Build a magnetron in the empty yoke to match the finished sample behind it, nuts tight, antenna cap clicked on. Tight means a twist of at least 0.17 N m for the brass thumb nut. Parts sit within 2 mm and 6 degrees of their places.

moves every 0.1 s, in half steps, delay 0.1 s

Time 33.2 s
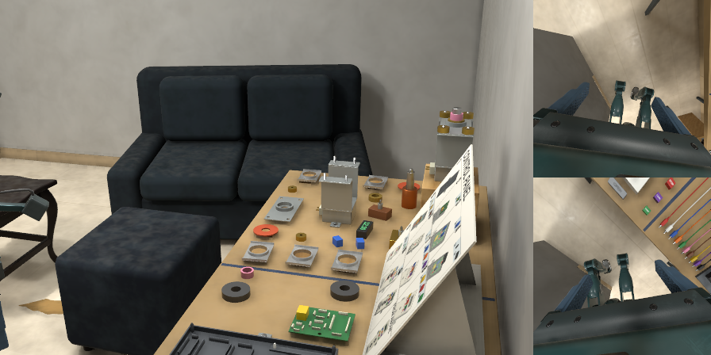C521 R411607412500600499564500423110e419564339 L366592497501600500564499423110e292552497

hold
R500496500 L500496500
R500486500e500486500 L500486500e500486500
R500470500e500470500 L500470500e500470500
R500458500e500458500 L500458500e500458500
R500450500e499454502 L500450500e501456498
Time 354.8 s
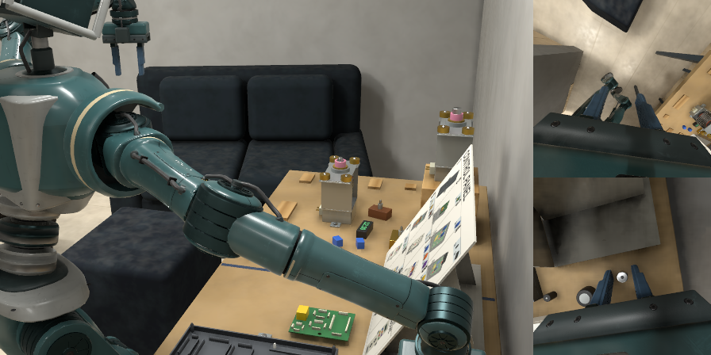C521 R558658430509594533596500474026e485579430 L409575644500600500600500499049e340550646

hold
hold
hold
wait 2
R500480500
R499456502
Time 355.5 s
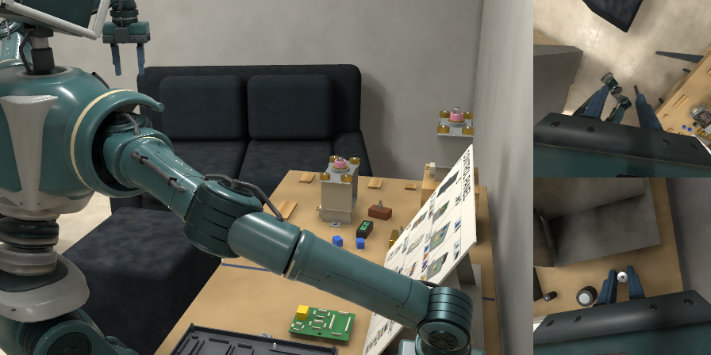C521 R558656430509594533596500474018e485579430 L409575644500600500600500499049e340550646

R496432501
R489416503500498500500e467492479
R463414510500494500500e439494468
R434418517499490497500
R409424522497488495500
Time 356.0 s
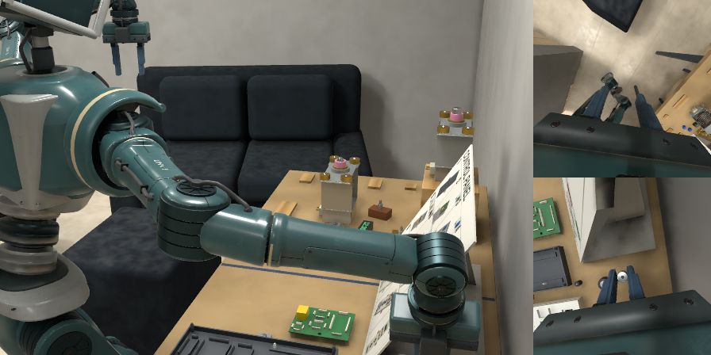C521 R551635432509594532597498477018e472576422 L409575644500600500600500499049e340549646

R396430530497484495500
R393438540495476494500e399492475
R398444552492468491500
R410452572488452484500
R425462592485436481500e449498496
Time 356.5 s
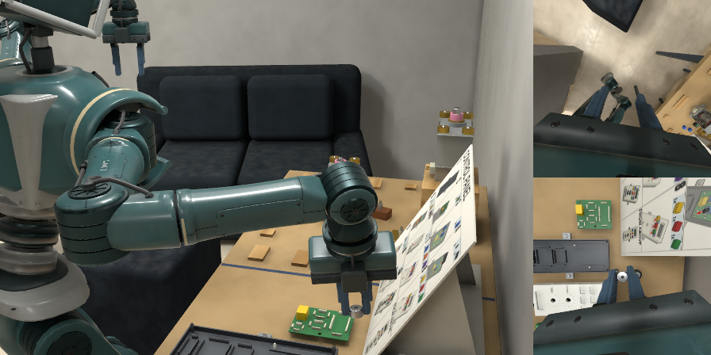C521 R525619444511596527599487504018e445573416 L409575644500600500600500499049e340549646

R442476610481420479500e484502499
R458486621478408476500e516506501
R467492626476402478500e544502501
R471494627473400479500e573496508
R473494628474400481500e594492515
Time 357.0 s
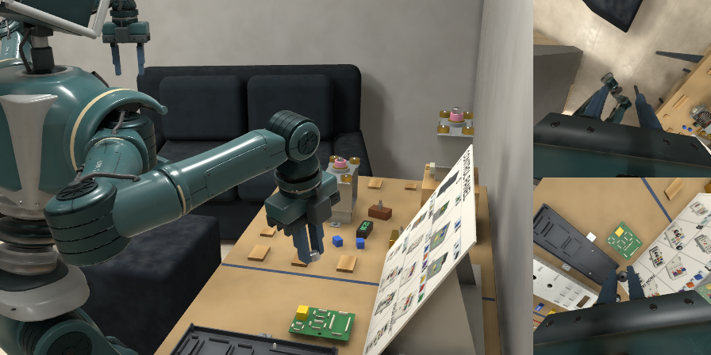C521 R514614475513598516560479578018e452572417 L409575644500600500600500499049e340549646

R473494628474402483500e617492528
R471492627473402485500e638494548
R471492625472404489500e656500572
R471494625473406492500e663510603
R471494625473408494500
